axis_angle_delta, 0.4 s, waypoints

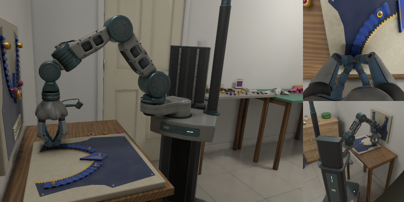R 494 -365 48, 0 0 -100, 100 -2 0, 10, tips 0 -13 158, 15 0 157, 0 16 158, -13 0 156. Base. Camera 1093 221 400, -92 -32 -22, -34 94 6

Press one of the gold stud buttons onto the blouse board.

position: 0.0 0.0 -0.9; rotation: -0.02 -0.10 0.99 0.6; gripper: 0.0; thumb: 0.0 0.7 -0.3; index: -0.6 0.1 -0.3; middle: 0.0 -1.1 -0.5; ring: 0.6 0.0 -0.3
base: 0.0 0.0 0.0
